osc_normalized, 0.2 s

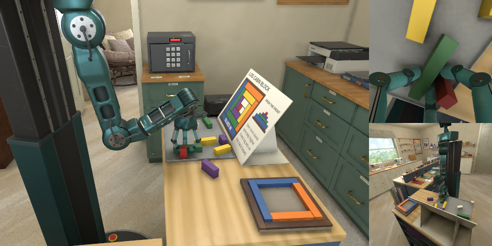R 322 193 36, 0 0 -100, 24 -97 0, 36, tips 0 -26 152, 24 14 152, -22 13 153. Base. Camera 476 -660 589, -16 87 -46, 98 18 0

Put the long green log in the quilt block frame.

[0.000, 0.000, 0.000, 0.000, 0.000, 0.000, 0.59, 0.000, -0.022, 0.000, -0.012, -0.007, 0.000, 0.015, -0.009, 0.001, 0.000, 0.000, 0.000]
